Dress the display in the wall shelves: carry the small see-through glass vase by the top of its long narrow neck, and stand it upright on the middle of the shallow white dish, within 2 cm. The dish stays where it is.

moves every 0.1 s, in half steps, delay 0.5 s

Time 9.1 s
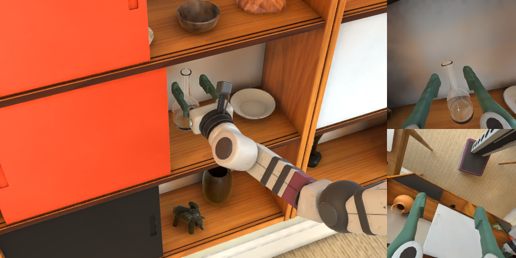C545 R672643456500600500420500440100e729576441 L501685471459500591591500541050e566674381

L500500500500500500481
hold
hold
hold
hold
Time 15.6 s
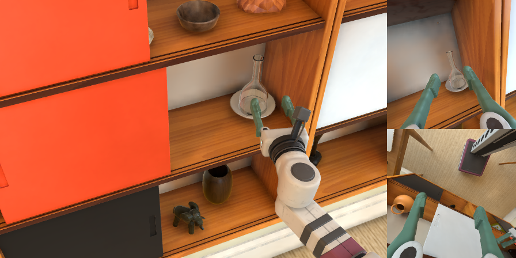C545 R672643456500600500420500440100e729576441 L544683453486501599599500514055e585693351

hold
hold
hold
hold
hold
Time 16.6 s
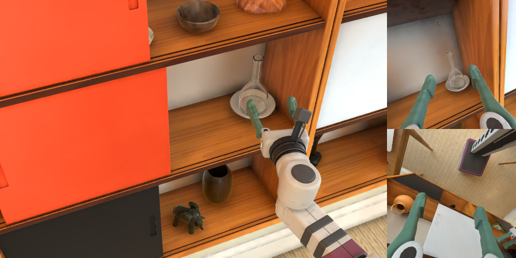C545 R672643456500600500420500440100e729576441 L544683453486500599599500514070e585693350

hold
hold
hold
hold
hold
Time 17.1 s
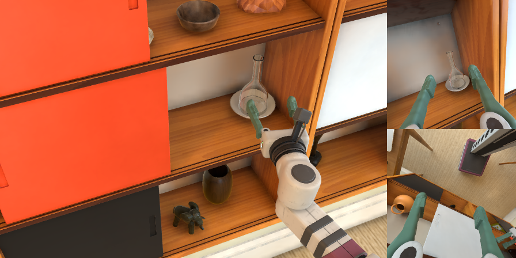C545 R672643456500600500420500440100e729576441 L544683453486500599599500514070e585693350

done
